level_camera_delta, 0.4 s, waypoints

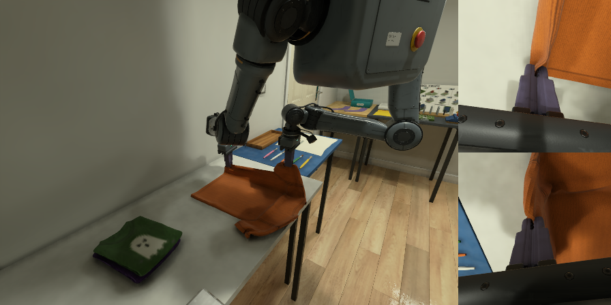R 238 414 835, 3 100 5, -58 5 -81, 3. L -14 494 1005, 5 100 7, -58 8 -81, 4. Base. Camera 1393, -1 40 92, 100 3 0

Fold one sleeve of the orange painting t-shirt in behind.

R469504458505500496497 L490501486509500494502 B500500500
